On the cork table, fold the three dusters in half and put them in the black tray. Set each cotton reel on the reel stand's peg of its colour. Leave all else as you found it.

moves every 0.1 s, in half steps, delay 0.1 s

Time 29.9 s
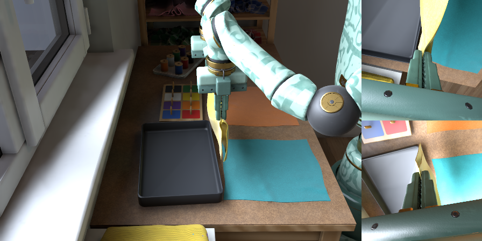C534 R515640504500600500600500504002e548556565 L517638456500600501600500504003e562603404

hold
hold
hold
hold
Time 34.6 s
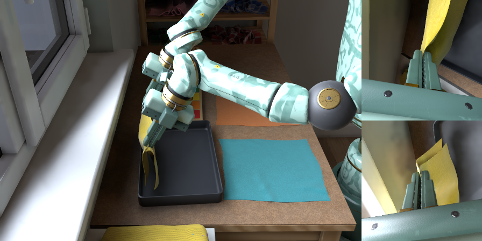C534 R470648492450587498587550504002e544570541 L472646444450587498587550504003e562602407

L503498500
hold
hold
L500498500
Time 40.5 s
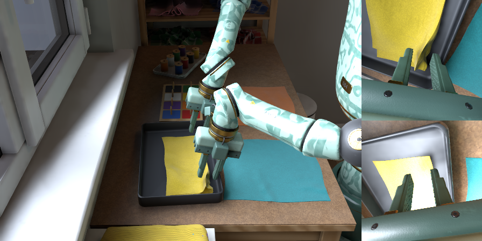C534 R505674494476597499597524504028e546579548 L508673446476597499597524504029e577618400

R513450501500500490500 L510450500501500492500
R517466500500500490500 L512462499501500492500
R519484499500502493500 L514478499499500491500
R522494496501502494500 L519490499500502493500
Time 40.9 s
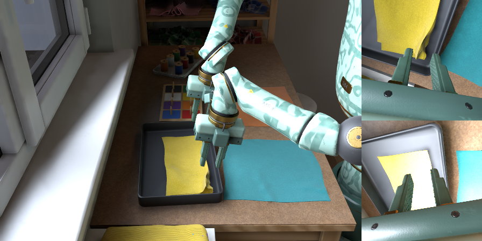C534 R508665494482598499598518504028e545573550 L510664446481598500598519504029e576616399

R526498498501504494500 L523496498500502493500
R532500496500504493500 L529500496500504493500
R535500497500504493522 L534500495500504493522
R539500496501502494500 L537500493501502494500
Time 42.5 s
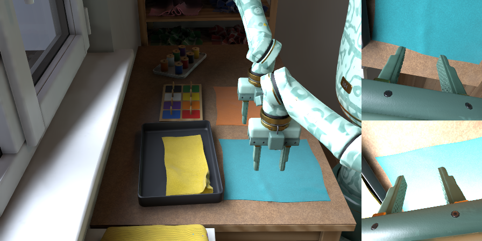C534 R548665489498600500600502496050e546574552 L546663438498600500600502495051e591619381

R525500497 L524500495500500497500
R514500499500500497500 L513498498e509504499
R507500500
hold
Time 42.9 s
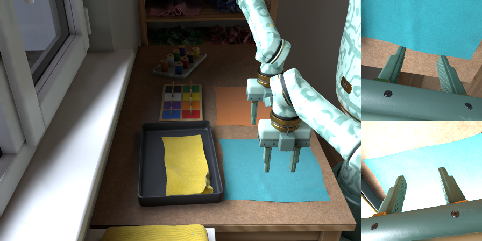C534 R553665488499600500600500495050e546574551 L551663437500600500600500495051e593619379

L500500500
hold
R500504500 L500504500
R500508500 L500508500
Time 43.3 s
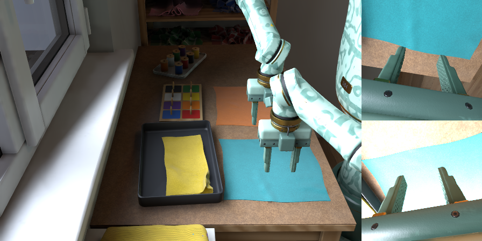C534 R553665488500600500600500495050e546575551 L551663437500600500600500495051e593620379

R500514500 L500514500
R501518502 L500518500500502500500
R501522502 L502524499
R501526502500502500500e501512492 L500528497
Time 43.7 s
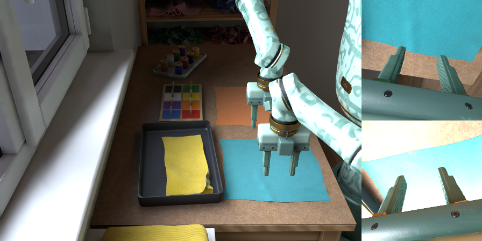C534 R553669488500600500600500495050e546577551 L550667437500600500600500494051e594621380

R502530499 L499530498
R502534499 L499532498
R501534502 L499534498
R501534502 L499534498500502500500
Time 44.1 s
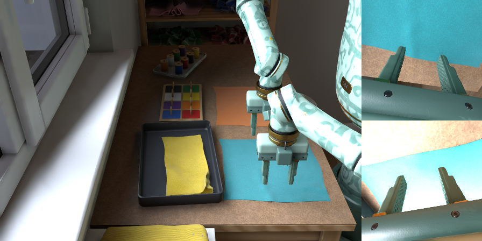C534 R553675488500600500600500494050e546580549 L550674436500600500600500494051e597623381

R501532502 L499532498
R503530500 L499530498
R500524500501502502500 L500524500
R500520500 L502520499
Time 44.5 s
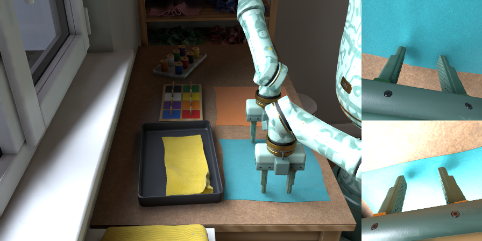C534 R554682488500600500600500494050e548585548 L550680436501600500600499493051e598624382

R500514500 L502514499500502503500
R503510500 L500510500
R503510500 L500506500500500500500
hold
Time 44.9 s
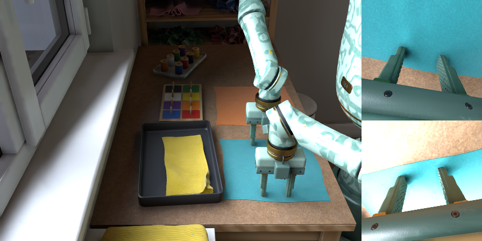C534 R554684488500600500600500493050e548587547 L550683436499600500600501493050e599625383

hold
R501510502498500501490 L500506500500500500490
R501510502498500501490 L500506500500500500490
hold
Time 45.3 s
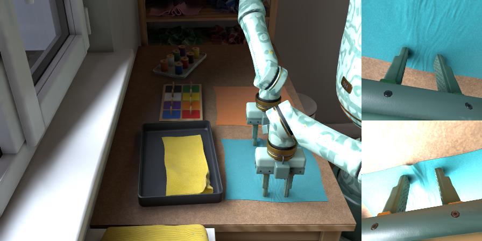C534 R554684488500600500600500494041e548587547 L550683436499600500600501493041e599625383

R498510501
R498510501500500500494 L502506499500500497494
hold
hold
hold
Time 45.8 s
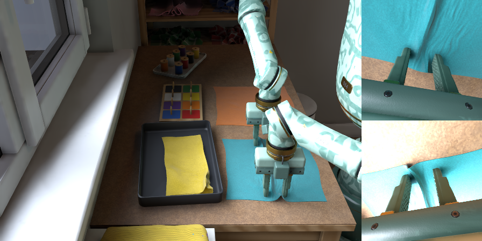C534 R554684488501600500600499493035e548587547 L549683436500600500600500493035e599625383

R498510501500500503492 L503506500500500500492
hold
R498510501500500500500
hold
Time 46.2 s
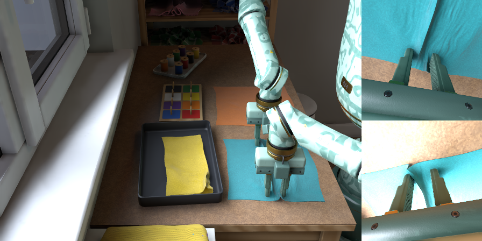C534 R554684488500600500600500494028e548587547 L549683436499600500600501493027e599625383

R498510501500500500493 L503506500500500497493
hold
hold
hold
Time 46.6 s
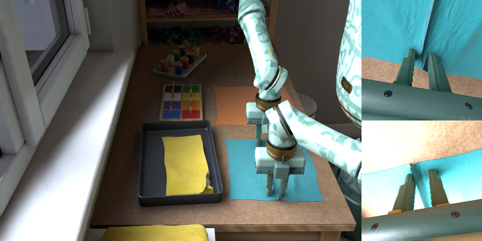C534 R554684488500600500600500494022e548587547 L549683436499600500600501493021e599625383

R500510503498500501491 L502506499499500498492
hold
hold
hold
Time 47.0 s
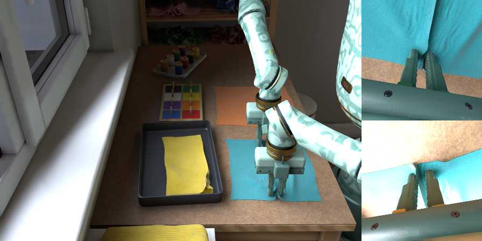C534 R554684488500600500600500494014e548587547 L549683436499600500600500493013e599625383

R500510503501500502494 L502506499502502499495
hold
R500510503 L503506498499500498500
hold
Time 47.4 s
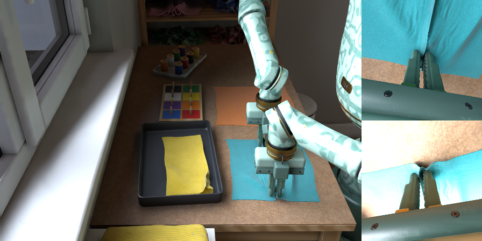C534 R554684488499600500600501494008e548587547 L549683436499600500600501493007e599625383

L503506498499500498495
hold
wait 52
R500506503 L502502499
R500500503500502500500 L502498499
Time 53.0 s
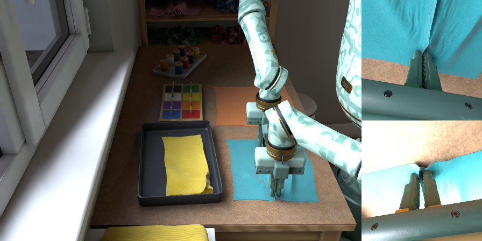C534 R554684488500600500600500494008e548587547 L549683436500600500600500493003e599625383

R501494502 L503492500
R503486500 L503484500
R503478500500500500495 L502478499
R500474500 L500476500
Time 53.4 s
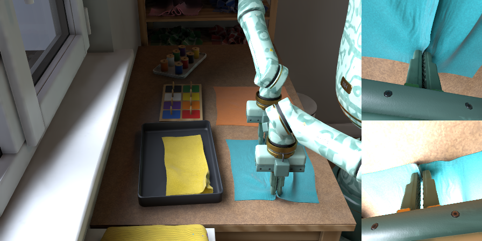C534 R554682488500600500600500493005e548586548 L550680436500600500600500493003e599624382

R499472498 L500472503e497498500
R500468497 L500470503
R502464499 L501466502
R502460499500502500500 L500462500
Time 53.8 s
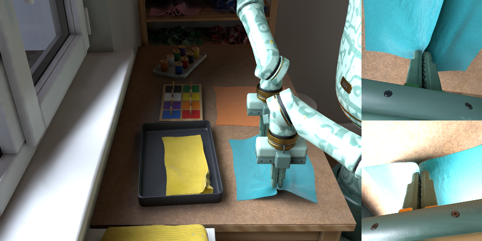C534 R554676487500600500600500493002e547582549 L550674436500600500600500493003e598624382

R500456500 L500458500
R500454500 L500456500
R500450500 L500454500
R500450500 L500452500
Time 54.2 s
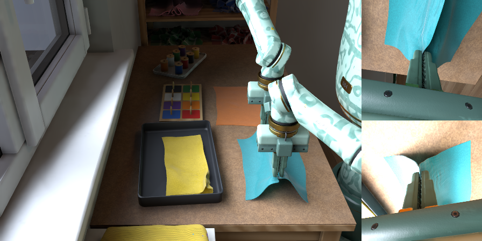C534 R554666488500600500600500492002e546576550 L550665436500600500600500493003e595621380

R500450500 L498450501
R500450500 L498452501
R496452501 L498454501
R493456500501498502500 L496456501500500500500
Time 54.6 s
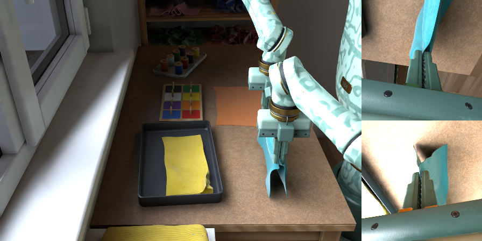C534 R553656488500600500600500492002e545569552 L549655436499600500600500492003e589616377

R484456502501498504500 L490456503501498502500e475478496
R474456504501498504500 L481456504501498504500e474478499
R465458506501498504500 L472456506501498504500e470476502
R459462508499496506500 L465458506501498504500e468474506
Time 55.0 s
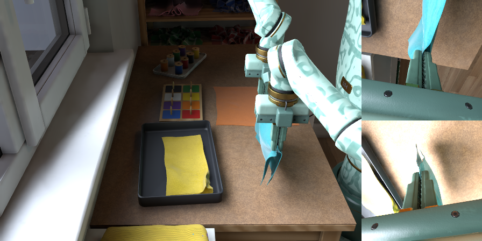C534 R549646488497600500600503494002e545562554 L546646437497600500600503493003e584611376

R457468509500496507500 L462464505499496506500e470478510
R457474509 L461470508500496507500
R457480509502498506500 L460476509500496507500
R455484510501496509500 L458482511501496509500
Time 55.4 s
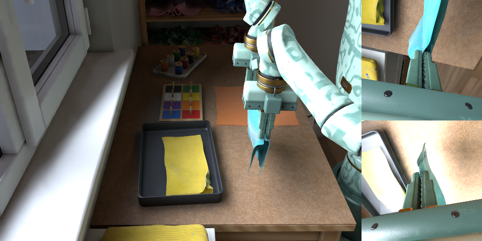C534 R540640490493600500600507496002e545556556 L538639438494600500600506496003e577606378

R452488513500494510500 L458486513500496510500
R452490515499494508500 L456488515500496510500
R450490516499496508500 L454488519500494510500
R449490515500496510500 L451490518500494510500e486508535
